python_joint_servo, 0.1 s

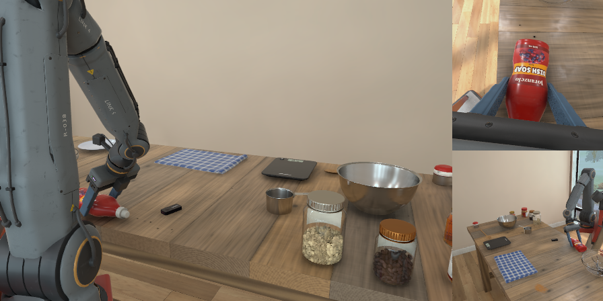R joints -59 -1 142 63 39 63, 150 421 23, -34 51 -79, 83 56 0, 77. Torso joints 520. Camera 158 -566 435, 35 90 -27, 93 -37 -1
arm.servo_j([-1.027, -0.015, 2.486, 1.104, 0.678, 1.108])
arm.gripper.move(0.077)
torso.move(0.520)

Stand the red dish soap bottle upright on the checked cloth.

arm.servo_j([-1.022, -0.024, 2.476, 1.078, 0.695, 1.128])
arm.gripper.move(0.067)
